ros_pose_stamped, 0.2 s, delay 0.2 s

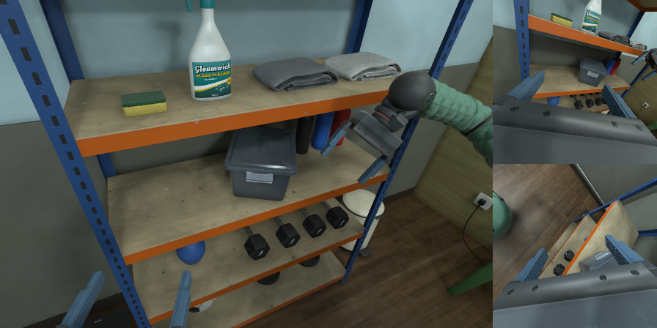R 510 -348 280, 45 40 -80, 84 12 53, 110. L 753 78 298, 35 -93 -8, -93 -35 4, 110. Camera 561 212 638, 27 -77 -58, -93 -35 3
right_pose: {position: {x: 0.5102, y: -0.3480, z: 0.2803}, orientation: {x: 0.584, y: 0.748, z: 0.311, w: 0.058}}
right_gripper: {position: 0.1100}
left_pose: {position: {x: 0.7529, y: 0.0783, z: 0.2983}, orientation: {x: 0.612, y: -0.406, z: 0.549, w: 0.398}}
left_gripper: {position: 0.1100}

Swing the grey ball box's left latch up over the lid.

right_pose: {position: {x: 0.5065, y: -0.3550, z: 0.2673}, orientation: {x: 0.658, y: 0.677, z: 0.330, w: 0.000}}
left_pose: {position: {x: 0.7529, y: 0.0783, z: 0.2984}, orientation: {x: 0.612, y: -0.406, z: 0.550, w: 0.398}}
